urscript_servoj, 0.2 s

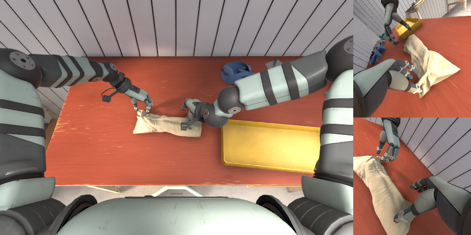R joints 108 24 49 125 33 40 -15, 434 -40 930, -3 20 -98, 97 23 2, 77, tips 12 -8 104, 17 77 106, 3 87 105, -11 86 102. L joints 102 24 27 74 -4 -50 -95, 490 151 887, -24 0 -97, 1 100 0, 31, tips 9 -17 107, 24 -61 104, 2 -60 104, -12 -64 103. Torso joints 801. Base. Head 0 62. Camera 120 1 1515, 47 0 -88, 0 -100 0
servoj([1.8798, 0.4243, 0.8591, 2.1795, 0.5793, 0.6921, -0.2537]) # right
rq_move(13) # right
set_thumb([0.012, -0.008, 0.104]) # right
set_index([0.017, 0.077, 0.106]) # right
set_middle([0.003, 0.087, 0.105]) # right
set_ring([-0.011, 0.086, 0.102]) # right
servoj([1.7797, 0.4159, 0.4640, 1.2993, -0.0680, -0.8665, -1.6625]) # left
rq_move(158) # left
set_thumb([0.009, -0.017, 0.107]) # left
set_index([0.024, -0.061, 0.104]) # left
set_middle([0.002, -0.060, 0.104]) # left
set_ring([-0.012, -0.064, 0.103]) # left
set_torso([0.801])
set_base([0.000, 0.000, 0.0000])
set_head([0.0013, 1.0822])

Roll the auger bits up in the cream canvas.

servoj([1.8826, 0.5098, 0.8149, 2.1415, 0.3986, 0.5660, -0.5883]) # right
rq_move(51) # right
set_thumb([0.012, -0.002, 0.105]) # right
set_index([0.017, 0.072, 0.105]) # right
set_middle([0.003, 0.077, 0.105]) # right
set_ring([-0.011, 0.076, 0.102]) # right
servoj([1.7909, 0.4186, 0.4623, 1.3108, -0.0680, -0.8606, -1.6631]) # left
rq_move(111) # left
set_thumb([0.009, -0.010, 0.106]) # left
set_index([0.022, -0.068, 0.104]) # left
set_middle([0.003, -0.068, 0.104]) # left
set_ring([-0.011, -0.068, 0.102]) # left
set_head([0.0036, 1.0801])
